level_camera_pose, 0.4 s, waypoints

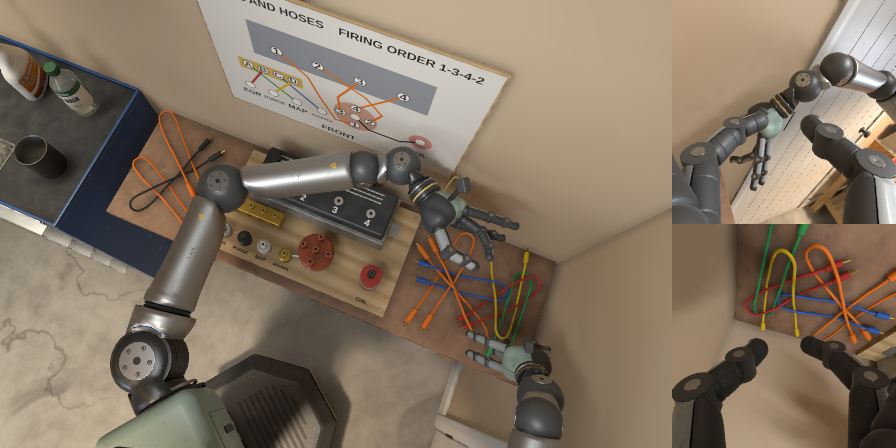R 398 1093 58, 19 88 44, -98 19 5, 26, tips 0 -23 145, 23 102 129, 0 21 147, -23 102 129. L 264 870 201, 58 -4 -81, -76 -38 -52, 26, tips 0 23 145, 23 -103 129, 0 -21 147, -23 -102 129. Base. Camera 1309, 0 96 29, 100 0 0
R599773265519588544402519505026t500500500i500500500m500500500r500500500 L566718300558496419424462448026t500500500i500500500m500500500r500500500 B500500500

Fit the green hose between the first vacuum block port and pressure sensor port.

R601807265511596526409498542026m500499500 L566718300558496418424462448026i500501501r500500499
